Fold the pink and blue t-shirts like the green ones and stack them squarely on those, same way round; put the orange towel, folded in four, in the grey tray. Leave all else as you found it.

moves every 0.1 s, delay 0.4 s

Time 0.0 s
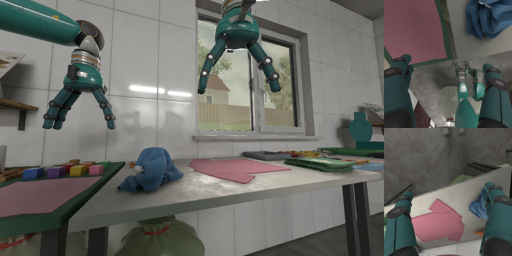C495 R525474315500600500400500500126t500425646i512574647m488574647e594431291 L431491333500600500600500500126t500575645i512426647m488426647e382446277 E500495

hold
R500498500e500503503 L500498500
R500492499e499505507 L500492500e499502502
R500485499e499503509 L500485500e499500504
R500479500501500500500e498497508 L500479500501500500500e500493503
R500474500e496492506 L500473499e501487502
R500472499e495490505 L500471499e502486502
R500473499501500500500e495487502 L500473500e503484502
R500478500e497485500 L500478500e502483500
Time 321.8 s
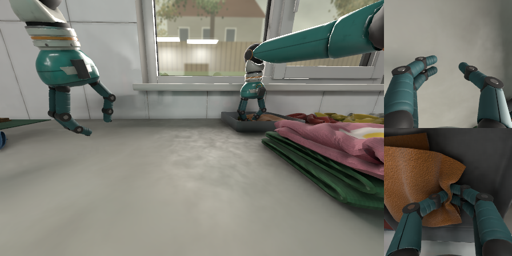C515 R563527378509599505400509501002t500492642i512510645m488511645e585473306 L444517325500595531542472586039t500529646i512472647m488472647e376458275 E500515

R501493500501500501500
R501488500t500518490
R500484500i500484493m500483493
R500483500501500501500
R501483500
R501483500501500501500i500483492
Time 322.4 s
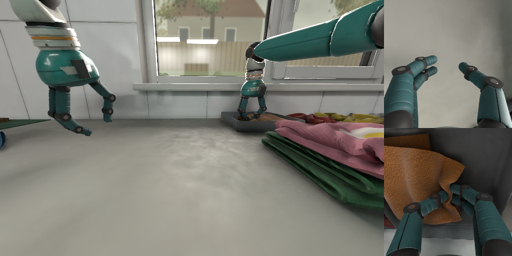C515 R563524378508599506400508501001t500492642i512510645m488511645e586472306 L444517325500595531542472586039t500529646i512472647m488472647e376458275 E500515

R500482500t500519490
R500483500501500500500m500483492
R501483500502500500500e504489498
R501483500502500501500
R501484500
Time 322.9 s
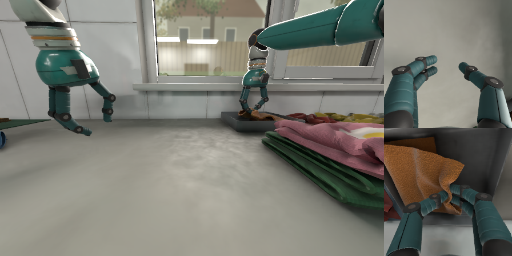C515 R563515378507599508400507501001t500492642i512509645m488510646e587468306 L444517325500595531542472586039t500529646i512472647m488472647e376458275 E500515

R500487499
R500491500
R500494500
R500498500501500501500
R500499500
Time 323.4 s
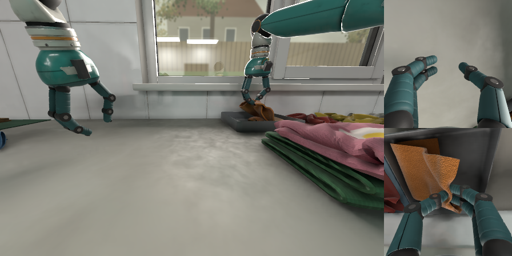C515 R563506378506599510400506501001t500492643i512509645m488510646e588463305 L444517325500595531542472586039t500529646i512472647m488472647e376458275 E500515

R501500500500500500500
R500500500
hold
hold
hold
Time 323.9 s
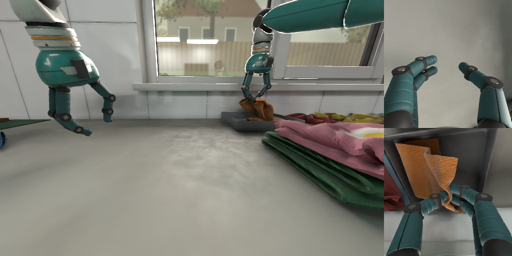C515 R563505378506599510400505501001t500492643i512509645m488510646e588463305 L444517325500595531542472586039t500529646i512472647m488472647e376458275 E500515

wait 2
R500498500
R500496500
R500491500501500500500
R500488500501500501500
R501483500502500501500
R501480499502500501500
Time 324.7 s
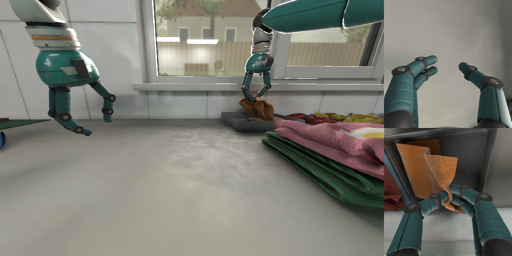C515 R563504378506599510400506501001t500492643i512509645m488510646e588462305 L444517325500595531542472586039t500529646i512472647m488472647e376458275 E500515

R500478499502500501500
R500478499
R500478500501499501500
R500478500502499501500
R501478499502500501500
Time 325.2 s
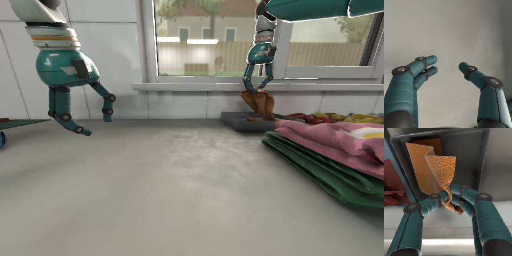C515 R564495378504599514400504501001t500492643i512509645m488510646e589459304 L444517325500595531542472586039t500529646i512472647m488472647e376458275 E500515

R501478499502500501500
R500479500502500501500
R499478500502500501500
R497478499502500501500
R496478499502500501500
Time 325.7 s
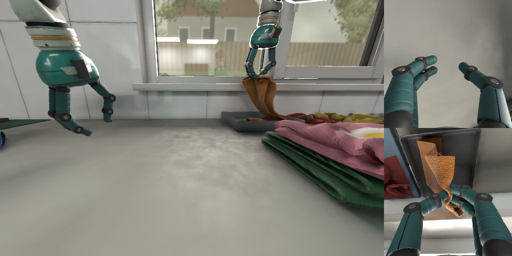C515 R564483378502599517400502501001t500492643i512509645m488510646e588453304 L444517325500595531542472586039t500529646i512472647m488472647e376458275 E500515

R495479499502500500500e495486498
R493479499503500500500
R492479499503500500500
R491481498503500500500
R488482499503500500500
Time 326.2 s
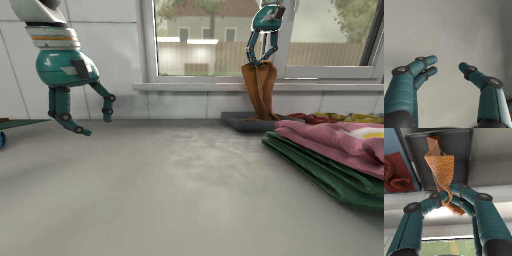C515 R562471377500598520400500501001t500492643i512510645m488510646e586447303 L444518325500595531542472586039t500529646i512472647m488472647e376458275 E500515

R486485499
R483489499501500500500
R481494500
R483497500
R485498500
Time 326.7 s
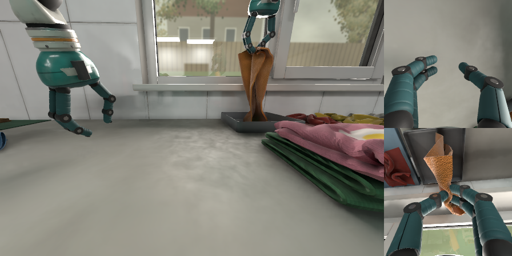C515 R556462377500597525400500501000t500492643i512510645m488510646e582442302 L444518325500595531542472586039t500529646i512472647m488472647e376459275 E500515

R491499500
R494500500
hold
hold
hold
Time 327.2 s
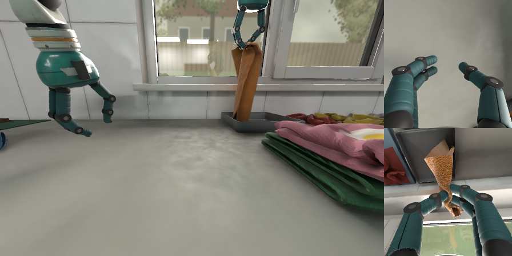C515 R548460377501597526400500501000t500492643i512510645m488510646e576440303 L444518325500595531542472586039t500529646i512472647m488472647e377459275 E500515

hold
hold
hold
hold
hold
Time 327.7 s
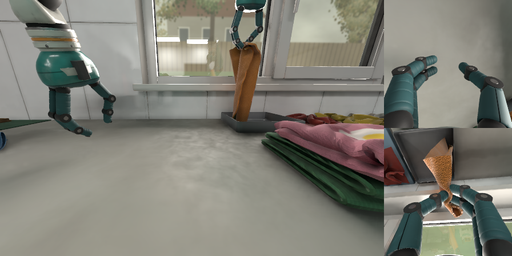C515 R547460377500597526400500501000t500492643i512510645m488510646e575440304 L444518325500595531542472586039t500529646i512472647m488472647e376459275 E500515

hold
hold
hold
hold
hold
